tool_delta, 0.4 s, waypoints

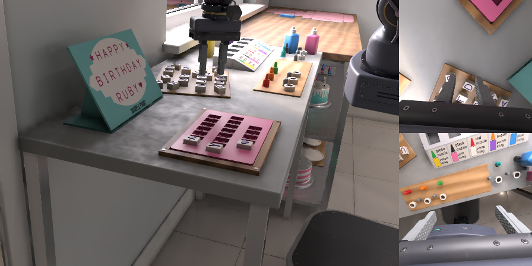R 327 52 1337, 0 100 0, 48 0 88, 110. L 45 250 986, 0 100 0, -95 0 -32, 35. Camera 322, 2 39 92, 100 -6 0

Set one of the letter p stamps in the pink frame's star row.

R500500500 L409486514501500532500
